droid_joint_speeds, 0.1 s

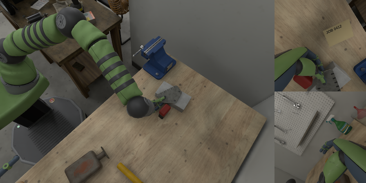R joints -11 26 2 134 -24 -58 81, 601 19 224, 31 95 -2, 95 -31 -2, 118, tips 15 -28 141, 23 110 144, 6 110 144. L joints 30 48 30 74 104 -71 104, 706 575 51, 13 90 -41, 6 40 91, 17, tips 14 -26 146, 23 -58 144, 6 -58 143. Torso joints 452. Camera 839 259 748, -32 34 -88, 73 68 0

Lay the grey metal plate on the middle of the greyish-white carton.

[0.00, 0.00, 0.00, 0.00, 0.00, 0.00, 0.00, 0.00, 0.000, 0.000, 0.000, 0.000, 0.000, 0.000, 0.000, 0.000, 0.000, 0.00, -0.24, 0.03, 0.40, 0.04, -0.05, 0.14, 0.79, 0.000, 0.044, 0.001, 0.000, -0.050, 0.002, 0.000, -0.047, 0.003, 0.000]
